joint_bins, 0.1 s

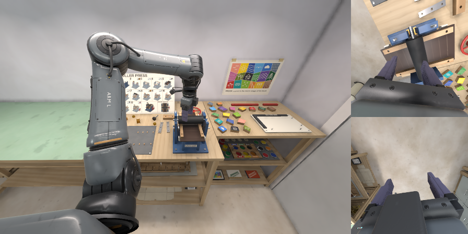R joints -18 139 35 110 -78 45 138, 420 -330 260, 0 0 -100, 0 -100 0, 94. L joints 9 137 -26 101 -67 43 59, 303 618 212, 0 1 -100, 58 82 0, 65. Torso joints 558. Base. Head 83 36. Camera 171 87 603, 10 80 -59, 99 -12 0

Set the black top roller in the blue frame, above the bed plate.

128 128 128 128 128 128 128 255 131 129 126 133 130 127 117 80 129 128 128 128 128 128
